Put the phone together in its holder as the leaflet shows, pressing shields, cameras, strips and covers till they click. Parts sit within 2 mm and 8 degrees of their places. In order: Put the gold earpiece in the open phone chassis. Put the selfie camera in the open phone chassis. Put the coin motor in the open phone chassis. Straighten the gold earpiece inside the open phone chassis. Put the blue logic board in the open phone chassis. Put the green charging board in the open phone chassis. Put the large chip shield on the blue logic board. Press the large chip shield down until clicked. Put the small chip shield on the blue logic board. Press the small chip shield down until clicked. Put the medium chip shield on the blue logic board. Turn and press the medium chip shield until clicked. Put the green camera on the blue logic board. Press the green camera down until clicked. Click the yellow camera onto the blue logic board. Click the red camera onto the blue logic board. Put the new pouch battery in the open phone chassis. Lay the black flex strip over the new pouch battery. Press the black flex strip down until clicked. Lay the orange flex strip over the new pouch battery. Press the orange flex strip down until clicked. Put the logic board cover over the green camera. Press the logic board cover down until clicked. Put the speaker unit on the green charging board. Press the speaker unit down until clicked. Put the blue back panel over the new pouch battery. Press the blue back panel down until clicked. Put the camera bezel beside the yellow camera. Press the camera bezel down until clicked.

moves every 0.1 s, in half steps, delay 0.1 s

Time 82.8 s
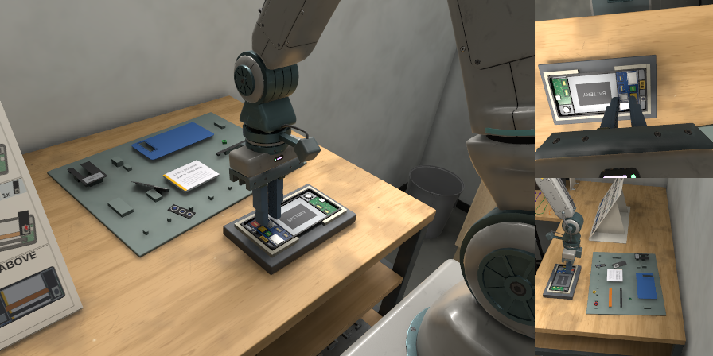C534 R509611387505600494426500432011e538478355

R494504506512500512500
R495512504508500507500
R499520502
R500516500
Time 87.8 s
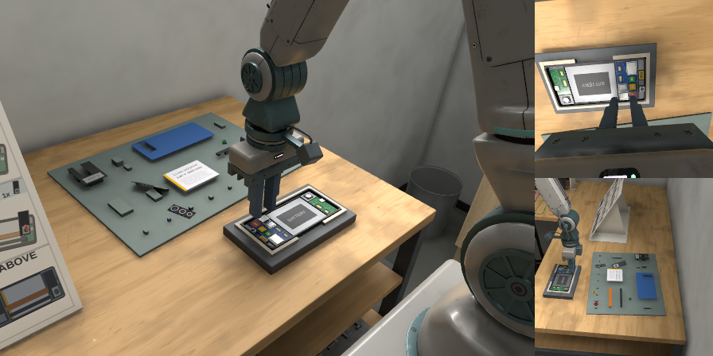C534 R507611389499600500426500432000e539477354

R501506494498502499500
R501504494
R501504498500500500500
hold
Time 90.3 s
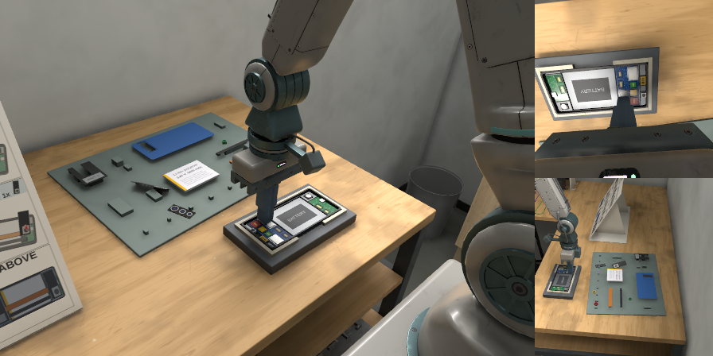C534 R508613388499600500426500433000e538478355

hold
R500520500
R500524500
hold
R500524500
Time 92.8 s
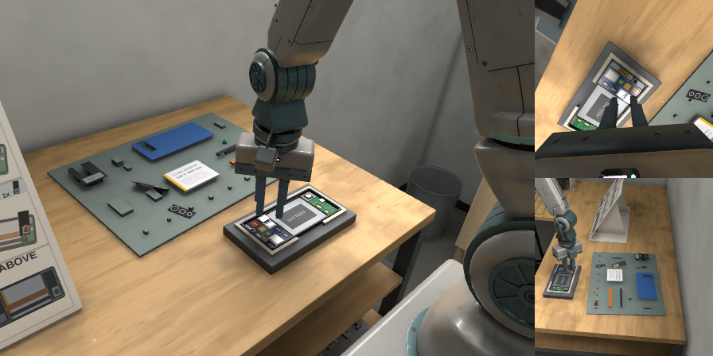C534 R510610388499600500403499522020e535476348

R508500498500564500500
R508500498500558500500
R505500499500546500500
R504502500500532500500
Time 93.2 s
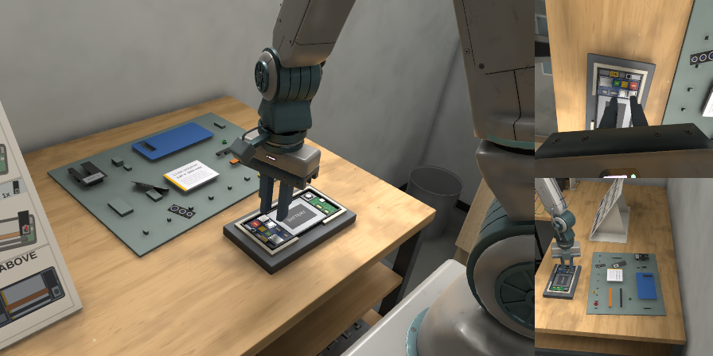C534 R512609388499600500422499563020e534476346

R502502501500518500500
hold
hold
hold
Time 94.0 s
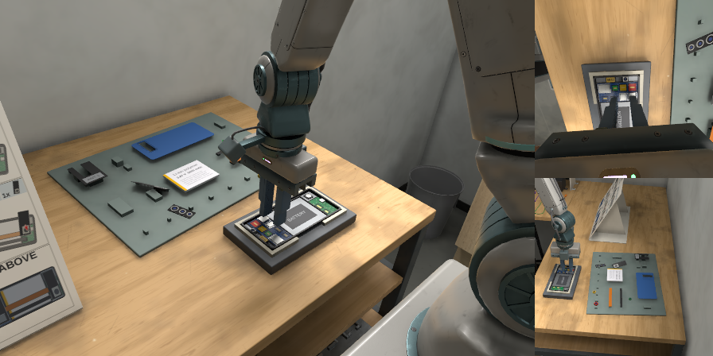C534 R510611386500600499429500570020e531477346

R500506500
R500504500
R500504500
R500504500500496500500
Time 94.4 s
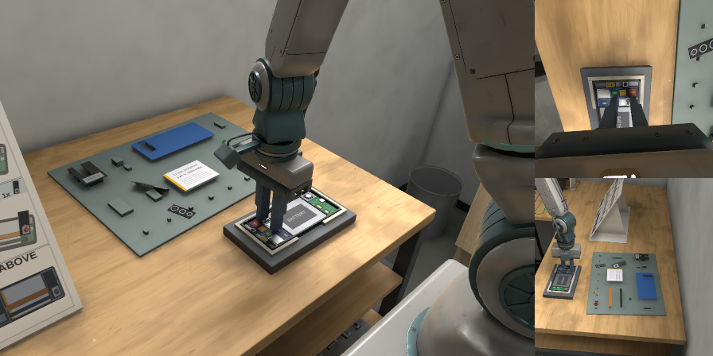C534 R510612385500600499429500570020e530478346

R502504501500484500500
R503502502500470500500
R503502502500464500500
R503504502500462500500
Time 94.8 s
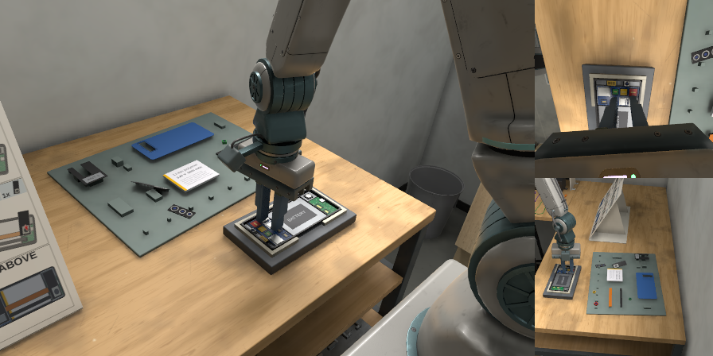C534 R510613386500600500419500559020e532477347

R505502503500462500500
R505502503498462499500
R504504505498462499500
R502504504500462500500
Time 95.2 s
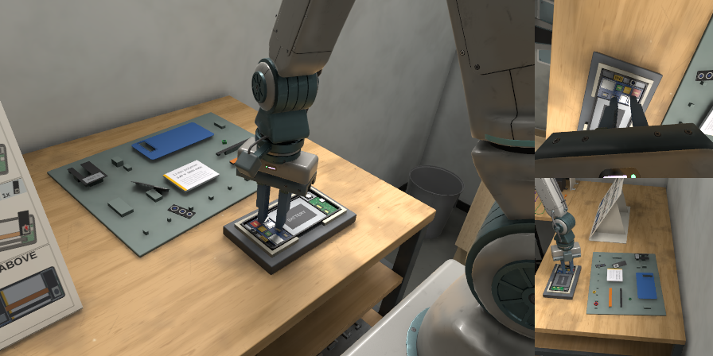C534 R511613386500600499406500535020e534477349

R502502504500462500500
R502502504500464500500
R502504504500464500500
R502504504500462500500
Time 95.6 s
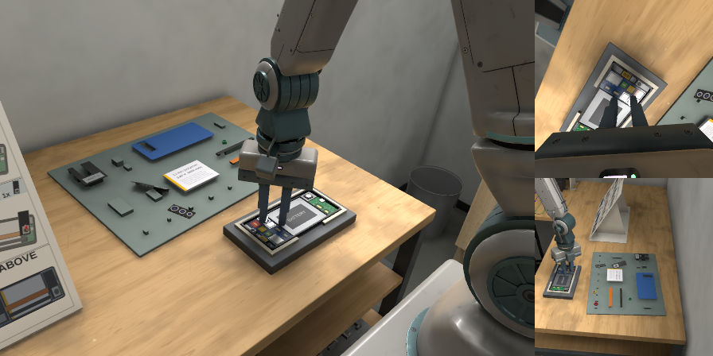C534 R511613387499600500400499508020e536477351

R502502504499462497500
R502502504499462497500
R502504504500462500500
R502504504500462500500
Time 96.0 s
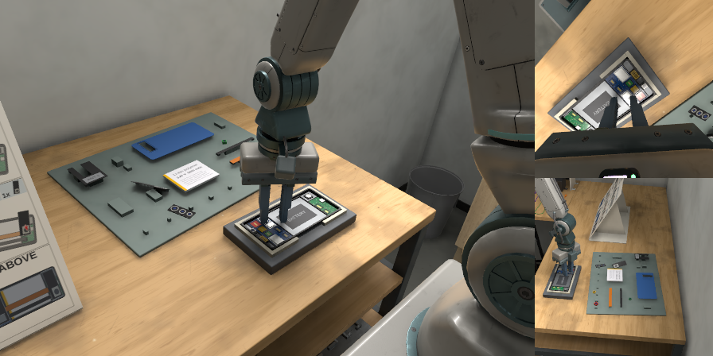C534 R512612388500600500402500481020e537477353

R502504504500462500500
R501504505498462499500
R501502505498462499500
R500504504500462500500
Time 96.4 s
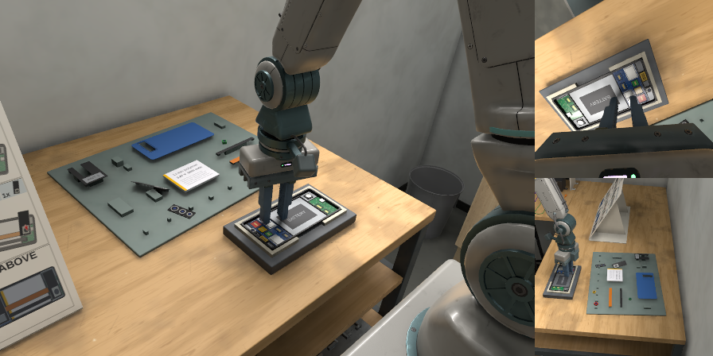C534 R512612389500600499411499454020e539477355

R501504503500462500500
R501502503501466498500
R501504503501478498500
hold
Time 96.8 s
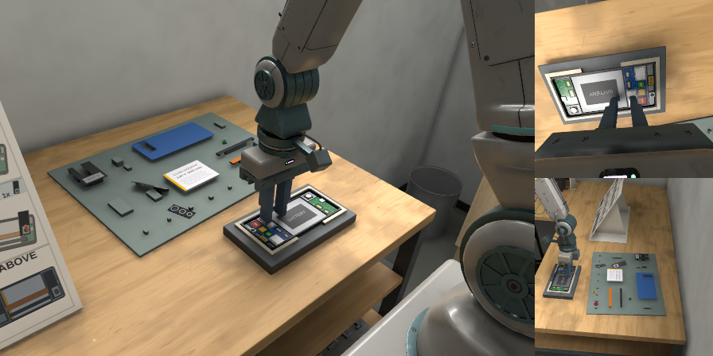C534 R511612390500600500425500433020e540478356

hold
R503510499
R503514499
R503514499
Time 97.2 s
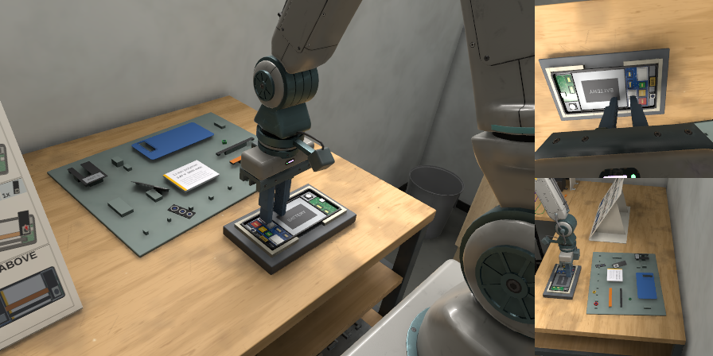C534 R511613390499600500427500432020e540478357

R503514499
hold
hold
R503504499
R502494501
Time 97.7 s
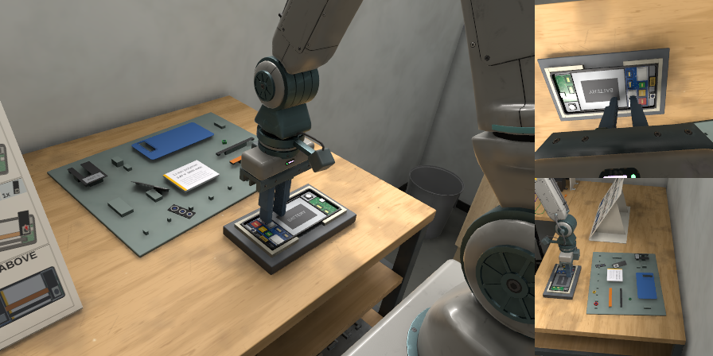C534 R511613390499600500426499432020e540478357

R500484504501496498500
R495474516500492500500
R482476545500482500500
R471480576500468500497
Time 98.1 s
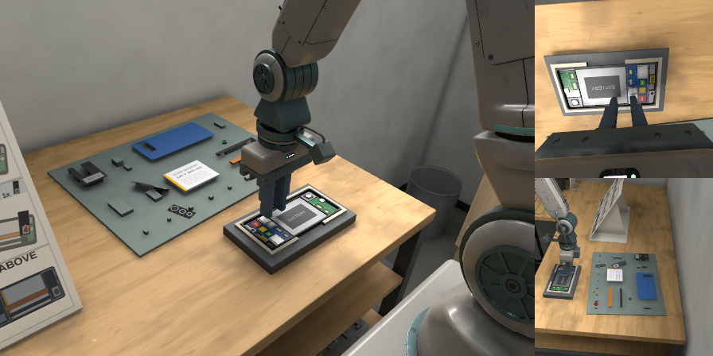C534 R510609393500600500430500429020e542477356

R462490599500456500500
R459496613500450500500
R457500616500444500500
R457500616502440501500
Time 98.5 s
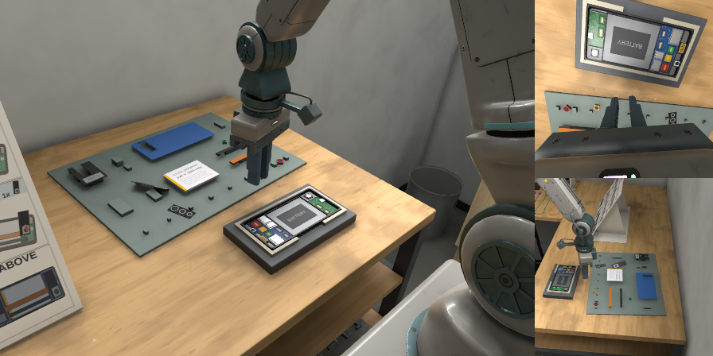C534 R502607414500600499457499410017e540485370

R457500616502442501500
R457502616502444501500
R456504613502446501500
R458508605502452501500
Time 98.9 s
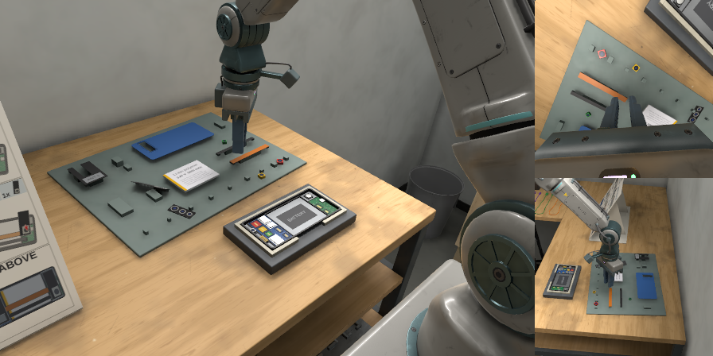C534 R492607439500600500499500400017e538499386

R467516583502464501500
R478522557502476501500
R488514528502488501500
R495506509
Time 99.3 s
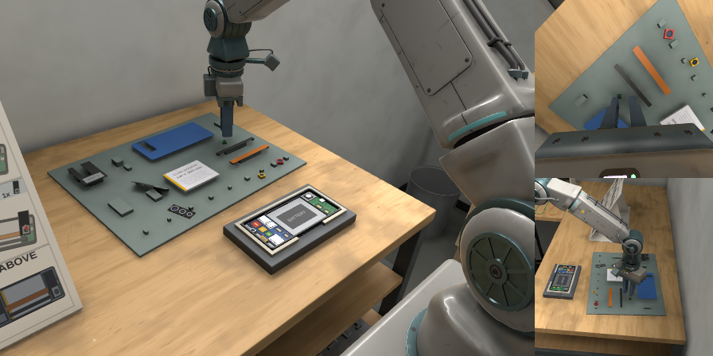C534 R486611455499600500523500403017e535511394

hold
R501502498500500500500
hold
hold
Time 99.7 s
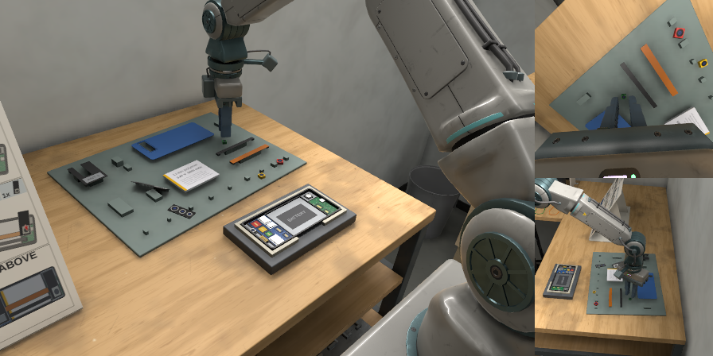C534 R486611455499600500523500403017e535511394

R500510500500502500500
R500520500500504500500
R500526500500504500500
R498524499500504500500
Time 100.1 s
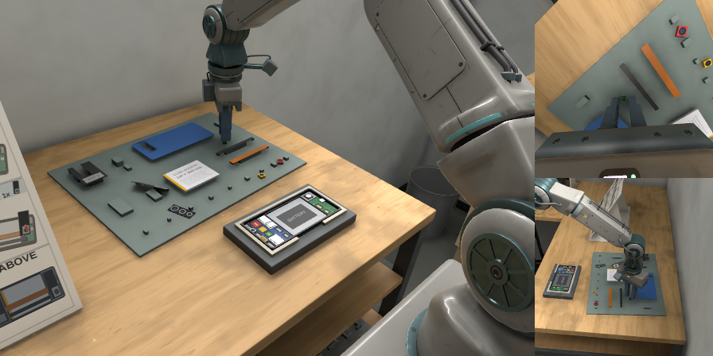C534 R486615455499600500521500402017e535513395

R498514499
hold
hold
R500500500500500500489
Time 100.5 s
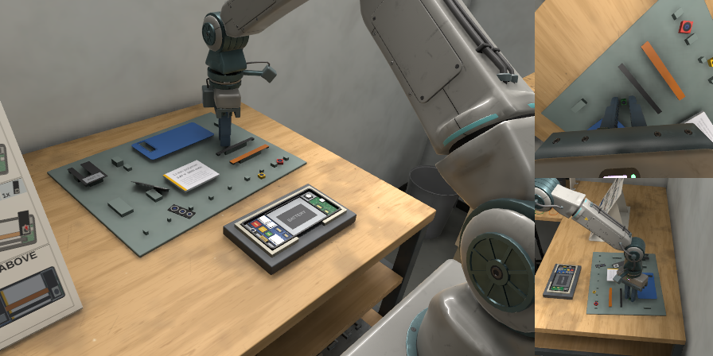C534 R486616455499600500520500402017e534514395

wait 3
R500500500500500500497
hold
hold
R500498500
R500494500
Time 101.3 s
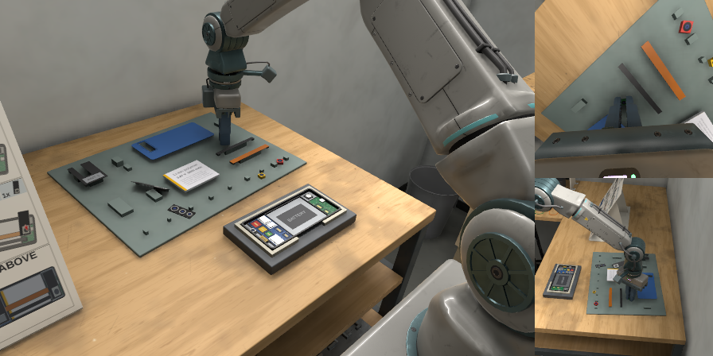C534 R486616455499600500520500402008e534514395

R502480497500498500500
R504468489500496500500
R511460467500492500500
R519460441500488500500
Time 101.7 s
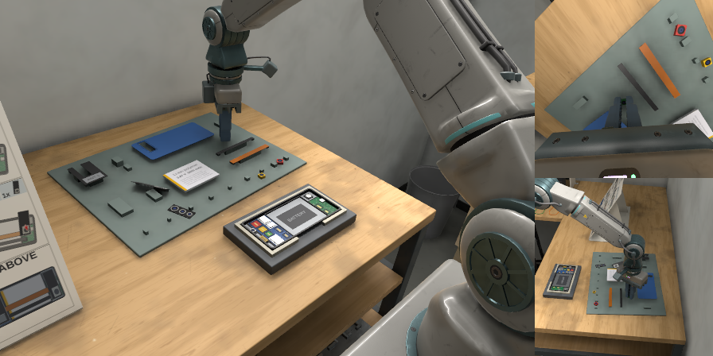C534 R486612454499600500522500403008e536508393

R528470414500484500500
R536484393500480500500
R537494383500476500500
R536498382500476500500
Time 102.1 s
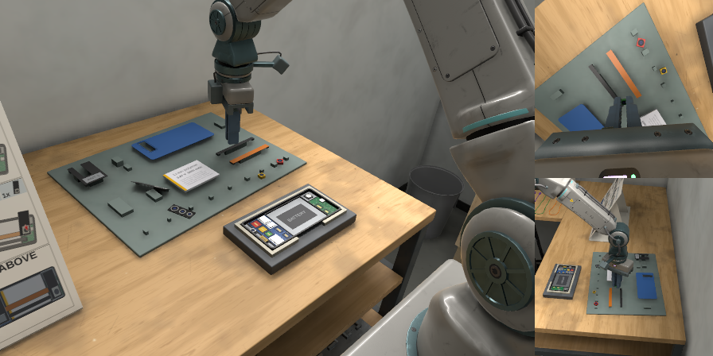C534 R493606434499600501535501406008e542493381

R537500383498476499500
R537502383498474499500
R537500383498474499500
R536500382498476499500
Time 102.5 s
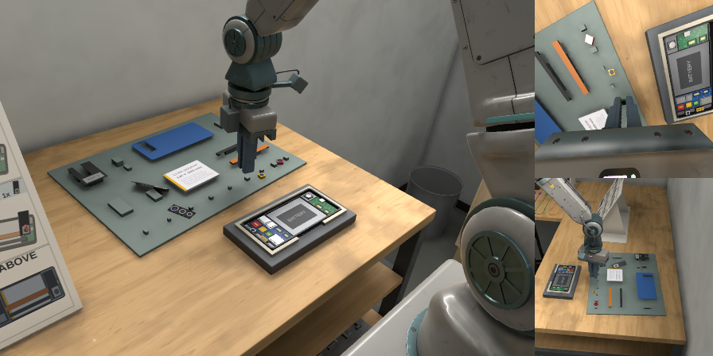C534 R501606409499600501552501415008e547482368

R535504386498478499500
R534508392500482500500
R526514418500486500500
R517520445498490499500
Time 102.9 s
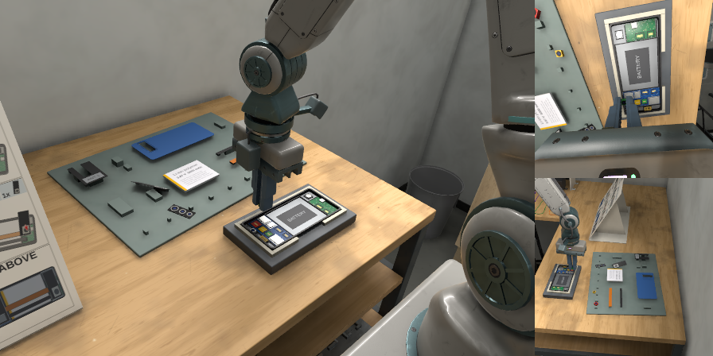C534 R508608385499600501564502424008e550475357

R508518475
R502508492
R501502498500500500500
hold
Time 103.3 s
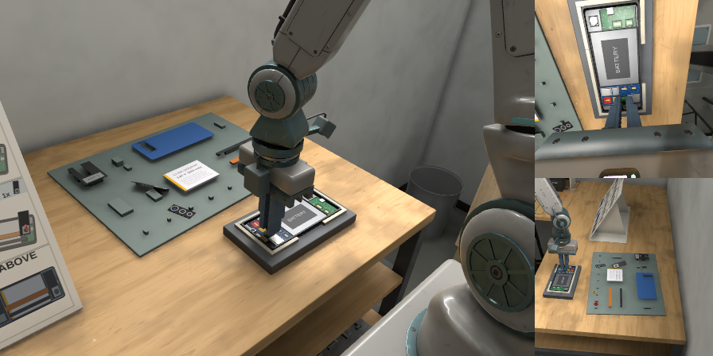C534 R510610380499600501567501426008e549475357

hold
hold
R499502502
R499506502500498500500
R499508502
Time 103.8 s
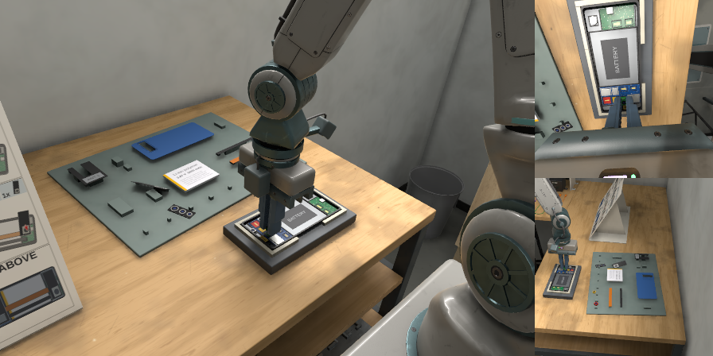C534 R510611380499600501567501426008e548476357

R500508500
R500506500
R500504500500500500506
hold
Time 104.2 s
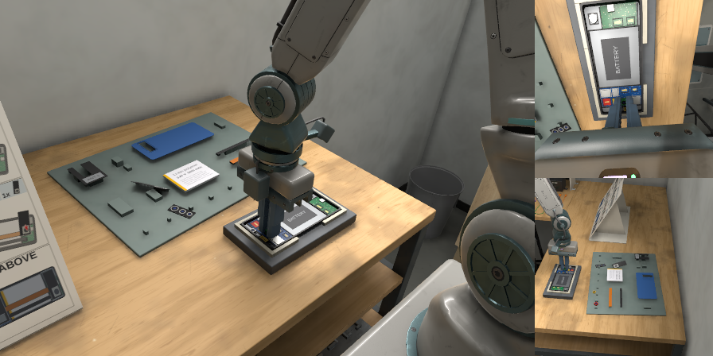C534 R510612380499600501568501426008e547476358

hold
hold
R500498500
R500492500
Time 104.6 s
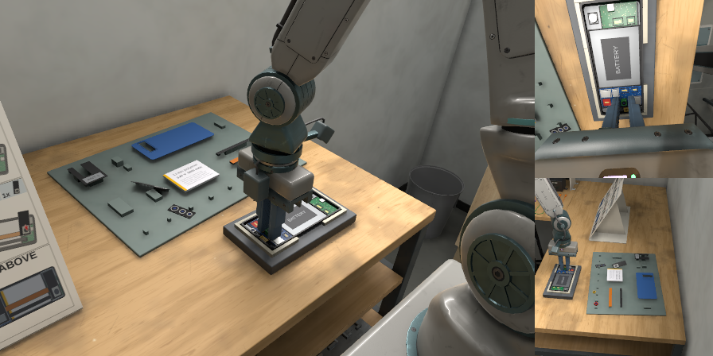C534 R510612380499600501568501426014e547477358

R498488499
R498490499
R500496500
hold
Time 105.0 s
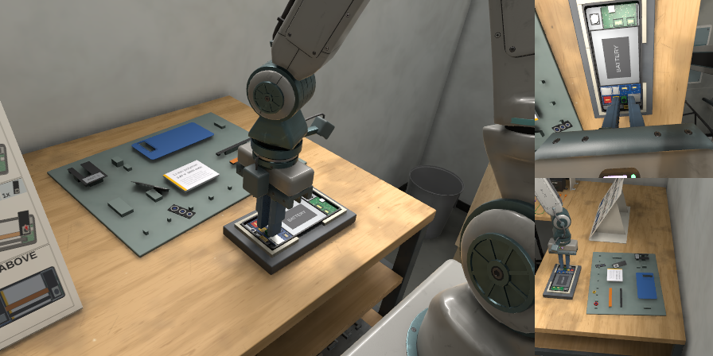C534 R509611380499600501568501426014e548476357

R500500500500500500486
R500500500
hold
hold
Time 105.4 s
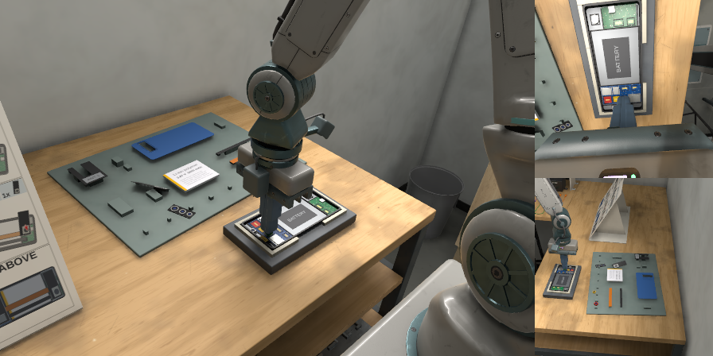C534 R510611380499600501568501426000e548476357

R500502500
R500512500
R500520500
R500516500
hold
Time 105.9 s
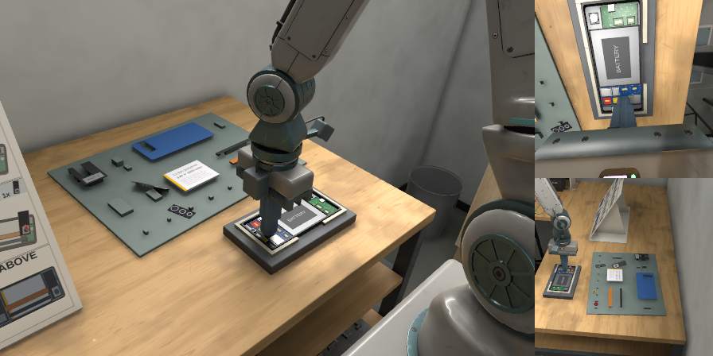C534 R510612380499600501568501426000e547476358

hold
R500506500
R500496500
R499488497
R496482495
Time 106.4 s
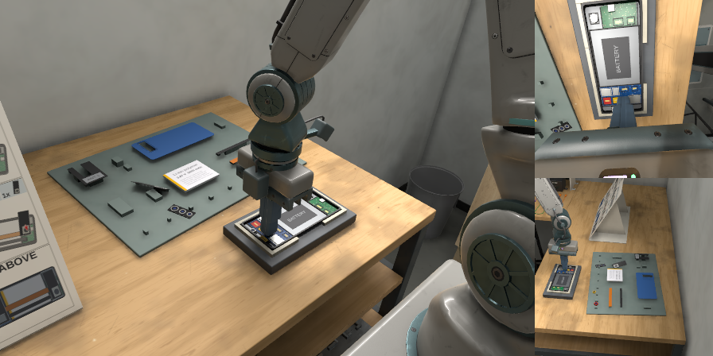C534 R509611380500600501568501426000e548476357

R496488495
R495496497500500500524
hold
hold
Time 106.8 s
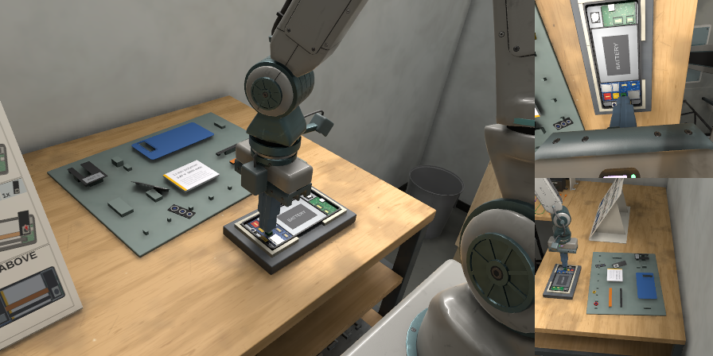C534 R509609379499600501568501426016e549475356

hold
hold
hold
R499494513500502500495
R498490531
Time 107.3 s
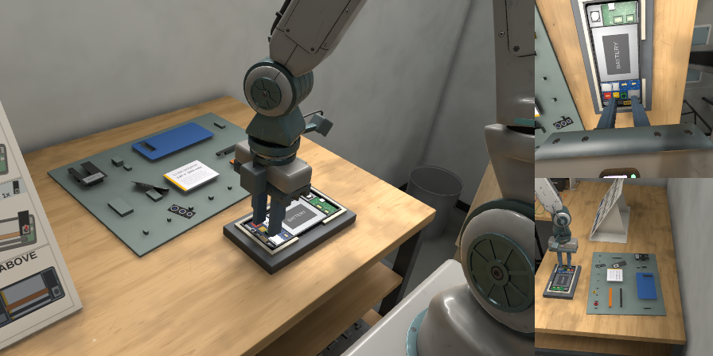C534 R508609380500600501567501426022e549475356

R496490561500502500500
R495492590500504500500
R495496611500506500500
R492500619500506500500
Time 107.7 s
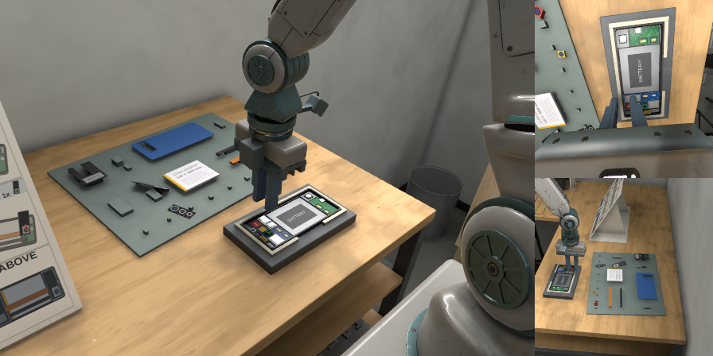C534 R507607398499600500565501424019e551479364

R492504619500504500500
R495508611500504500500
R495514586500504500500
R497520556
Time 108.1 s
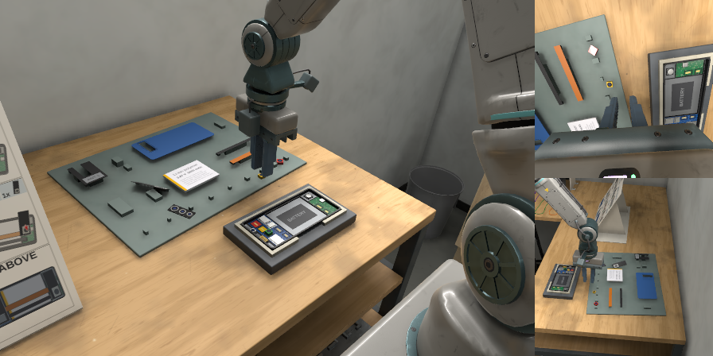C534 R506609421500600500562500422019e550487377

R498516527
R499506509
hold
R498500499
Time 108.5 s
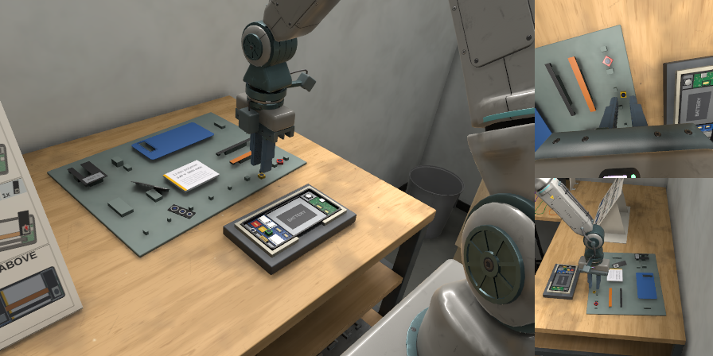C534 R505611424499600500562500422019e550489380

hold
hold
R500510500
R500520500
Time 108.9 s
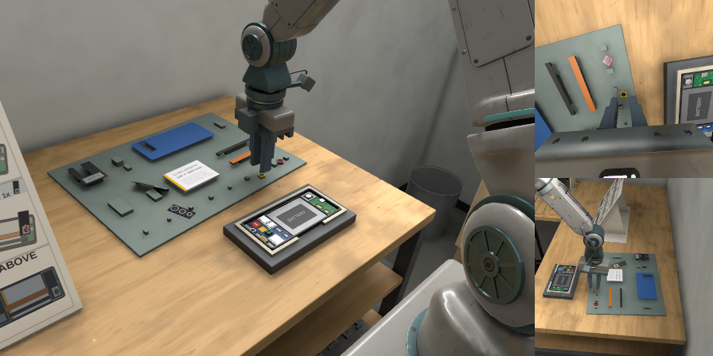C534 R505611424499600500562500422019e549490380

R500526500500502500500
R500524500
R500514500
hold
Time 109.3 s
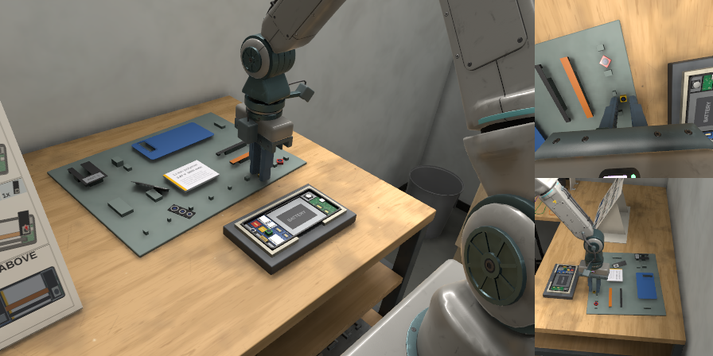C534 R505616424500600500562500421019e548492382

hold
R500500500500500500488
hold
hold
hold
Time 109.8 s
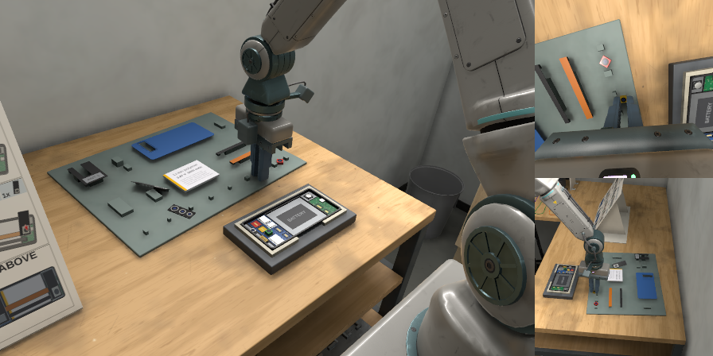C534 R505616424499600500562500421010e548492382

hold
R500500500500500500497
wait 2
R500492500
R500484500
R500476496500510500500
R500468488500522500500
R501466468500538500500
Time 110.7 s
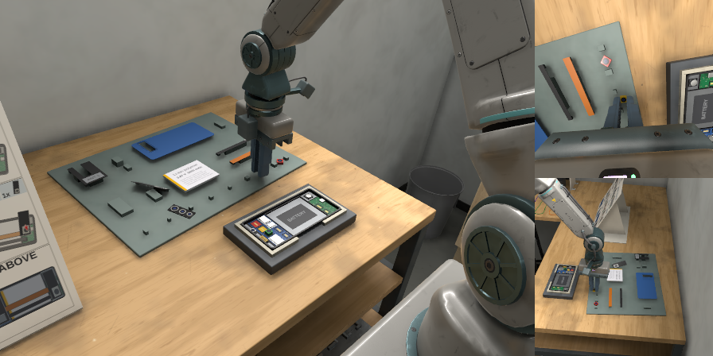C534 R505612424500600500557500418010e549489379

R500468449500554500500
R501478436500564500500
R502486434500568500500
R502494434500570500500
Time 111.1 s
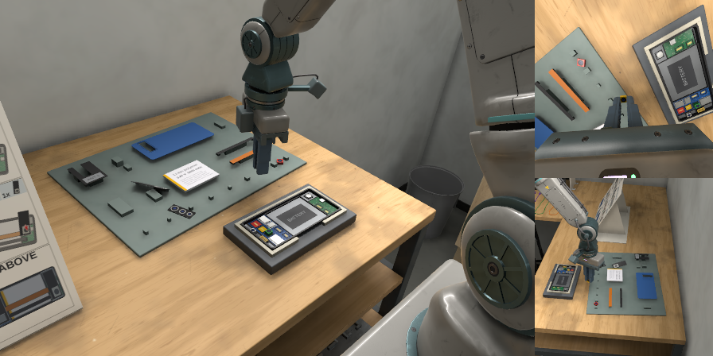C534 R505607412499600500520500402010e546482368

R502498434498570499500
R501500436500570500500
R501502436500570500500
R501504431500570500500
